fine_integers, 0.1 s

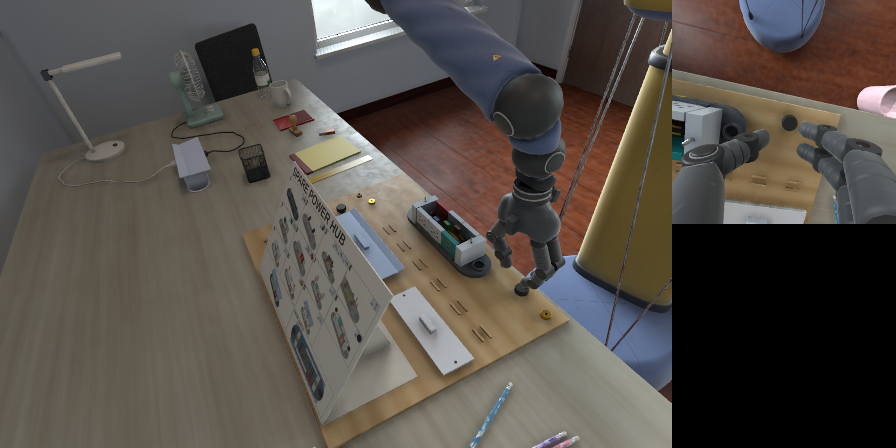R 632 -50 83, -2 5 -100, 10 99 5, 35, tips 0 -30 177, 15 28 178, -15 28 178. Camera 1191 189 707, -40 -64 -65, -77 62 -13
63160,-4978,8311,-1550,-31138,-739,3546,0,-2975,17650,1517,2804,17802,-1517,2838,17821

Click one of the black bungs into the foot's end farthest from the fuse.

63092,-4408,5977,-1318,-31203,-648,3565,0,-2956,17693,1517,2855,17813,-1517,2854,17821
